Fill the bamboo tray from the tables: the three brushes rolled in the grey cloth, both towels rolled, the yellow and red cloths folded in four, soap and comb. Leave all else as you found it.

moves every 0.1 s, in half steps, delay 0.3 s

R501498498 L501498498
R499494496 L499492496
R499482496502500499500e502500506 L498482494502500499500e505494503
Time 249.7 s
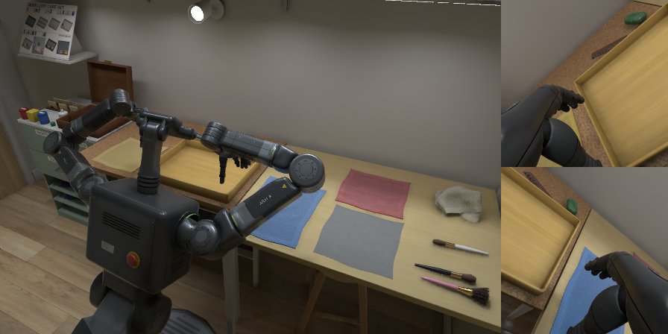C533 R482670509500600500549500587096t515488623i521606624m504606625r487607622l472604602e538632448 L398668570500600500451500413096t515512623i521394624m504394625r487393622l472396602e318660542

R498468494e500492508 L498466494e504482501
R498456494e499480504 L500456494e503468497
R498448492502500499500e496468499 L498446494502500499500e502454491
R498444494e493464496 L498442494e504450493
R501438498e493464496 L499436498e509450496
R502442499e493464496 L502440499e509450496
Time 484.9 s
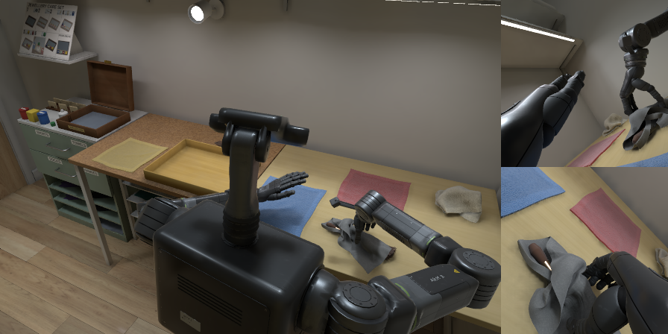C533 R590704467499600498536502593058t515511624i521583625m504583626r488584622l472586609e615648373 L539693495590544494457590504030t556396574i527356597m504346602r483355597l460378586e422679463

R503468497502502499500
R512470482502502499500
R526470466502504499500
R534468456500504500500e522478457
R534468454500504500500
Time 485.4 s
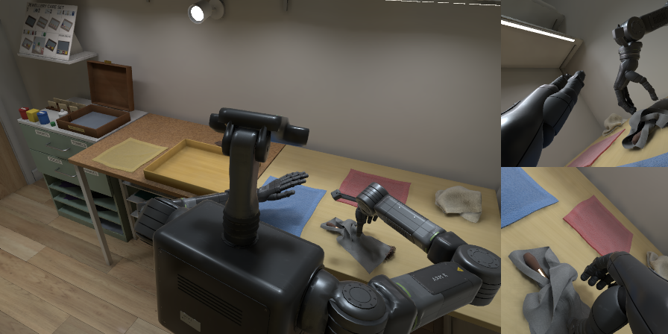C533 R591697466500600500536500593058t515511624i521583625m504583626r488584622l472586609e616646371 L539693495590544494457590504030t556396574i527356597m504346602r483355597l460378586e422679463

R531470453
R532470455500504500500
R532470455
R530472457500504500500
R519480470
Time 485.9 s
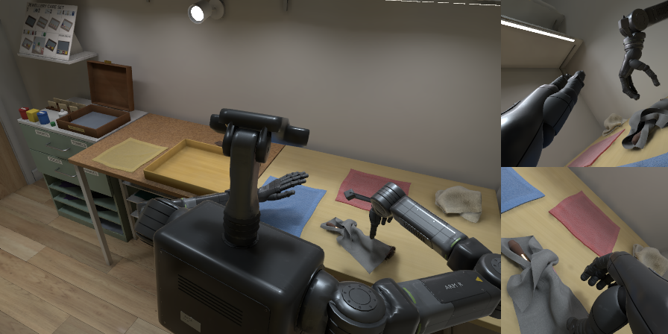C533 R598690457500600500539500592058t515511624i521583625m504583626r488584622l472586609e620642362 L539693495590544494457590504030t556396574i527356597m504346602r483355597l460378586e422680463

hold
hold
hold
hold
R499498498
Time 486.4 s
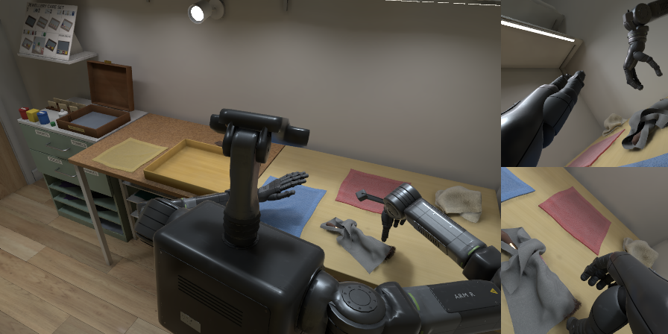C533 R603686450500600500541500591058t515511624i521583625m504583626r488584622l472586609e622640353 L540693495590544494457590504030t556396574i527356597m504346602r483355597l460378586e422680463

hold
hold
hold
hold
hold
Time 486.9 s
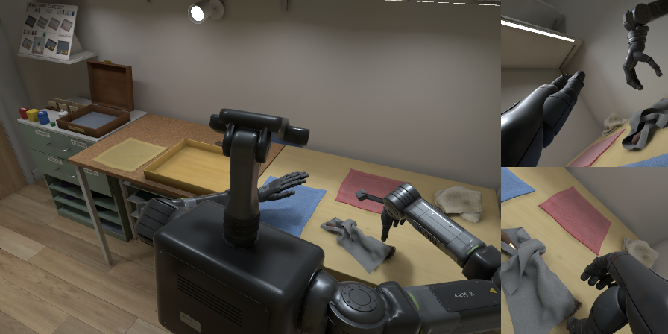C533 R603686450500600500541500591058t515511624i521583625m504583626r488584622l472586609e622640353 L540693495590544494457590504030t556396574i527356597m504346602r483355597l460378586e422680463

hold
R512500482500496500500t500503501i500498500m500498500r500498500l500497500 L516490481500500515500
R527502468500494500500t500506501i500493500m500492500r500493500l500492500 L535480466499498529500
R536504456500492500500t500506500i500489500m500489500r500489500l500494500 L544472455501496537500
R536504456500492500500i500495500m500495500r500495500l500494500 L544474455501496537500
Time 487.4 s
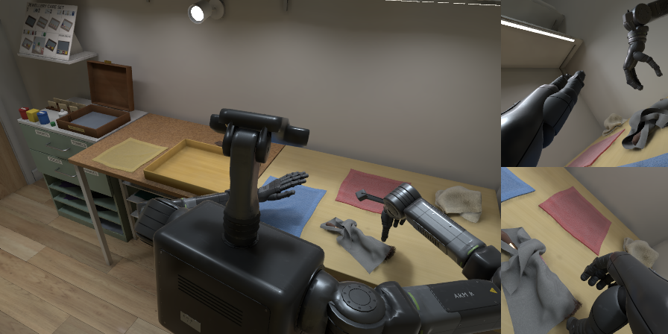C533 R603686450500600500541500591058t515511624i521583625m504583626r488584622l472586609e622640353 L540693495590544494456590504030t556396574i527356597m504346602r483355597l460378586e422680463

R536504456500490500500t500504500i500495500m500496500r500495500l500495500 L542476456501496537500
R535504460500490500500t500503500m500498500e502492450 L543476458501496535500
R533504460500492500500t500504500 L541476460501496535500
R532504463500492500500i500498500 L539478461500498533500
R521506470t500501500i500499500 L538488463500498531500
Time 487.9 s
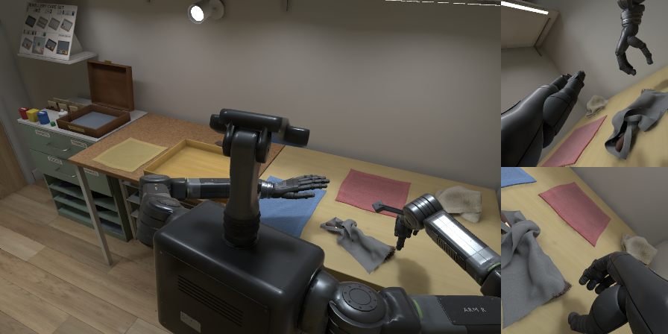C533 R612688439500600500533500594040t515518625i521573626m504574626r488574622l472575609e623640338 L551688484570571497429570503030t556396574i527356597m504346602r483355597l460378586e425658475

R510504483500496500500t500501500 L540500463500498531500
R502504491500496500500i500501500 L544506462501498529500
R500504494 L546508461501498529500
R500506492500498500500 L548508461501498529500
R500504492500498500500 L548508461501498529500
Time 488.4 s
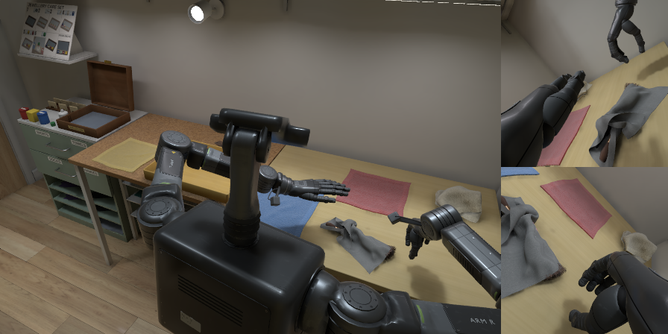C533 R617689433500600500529500596036t515521624i521572626m504572626r488573622l472575609e623639332 L559687475551586498414551501030t556396574i527356597m504346602r483355597l460378586e439632482

R500506492500496500500 L547508459501498527500
R500504492 L545508459501498527500
R498504492500496500500 L545508459501498527500
R498504492 L546508461501498527500
R498504494 L534504471501498520500
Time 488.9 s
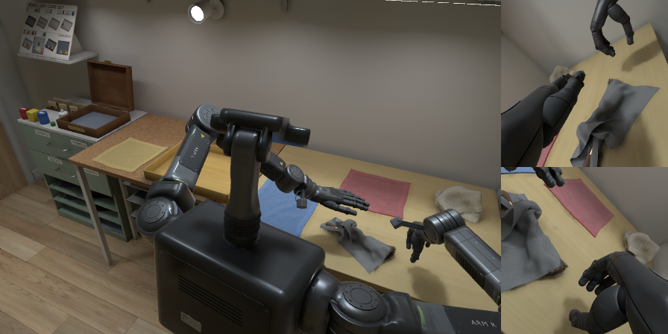C533 R618691431500600500526500596036t515521624i521573626m504572626r488573622l472575609e623639330 L570690466529596499404529500030t556396574i527356597m504346602r483355597l460378586e467608476

L515500486501500510500
hold
hold
hold
L499498498
